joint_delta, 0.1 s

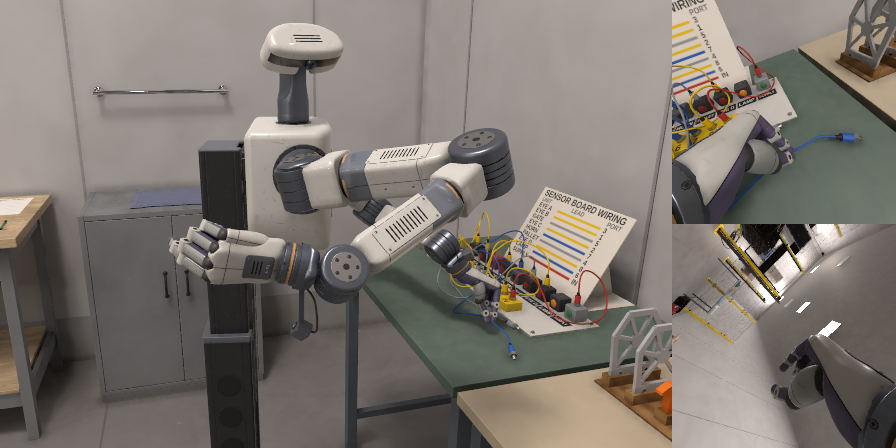R joints 104 26 103 125 -48 47 -135, -99 -524 453, -76 60 25, -60 -79 8, 12, tips 15 28 125, 15 66 125, 6 44 74, -10 40 66, -22 39 59. L joints 43 29 -74 100 14 -63 94, 549 27 47, 7 -37 -93, -98 -20 0, 0, tips 18 -40 125, 20 -52 126, 6 -45 63, -10 -43 56, -22 -41 51. Torso joints 815. Base. Camera 58 -1311 710, 6 96 -29, 100 -7 0

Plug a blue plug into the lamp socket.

R499501502500501500502501t500500500i500500500m500500500r500500500l500500500 L490506487480484530512500t499485494i500515494m500501501r499500500l500500500 T501 B500500500
